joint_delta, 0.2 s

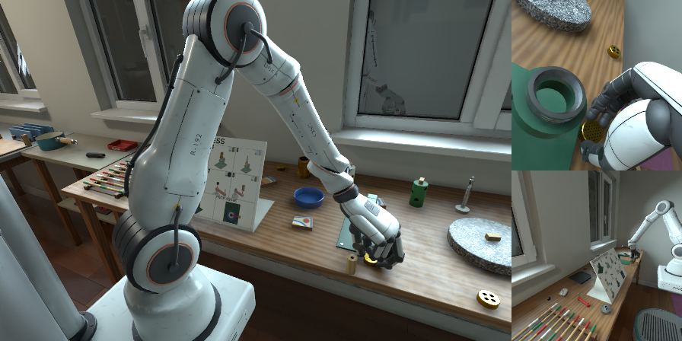R joints 26 23 122 -74 48 112, 454 -327 823, 0 0 -100, -17 -99 0, 31, tips 21 41 176, 33 93 178, 8 93 177, -14 57 86, -30 57 77. Torso joints 503. Base. Camera -170 -321 1397, 78 42 -46, 44 -90 -7

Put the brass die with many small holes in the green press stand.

R500500500500500500485t501514496i499492498m500493498r500501496l500501498
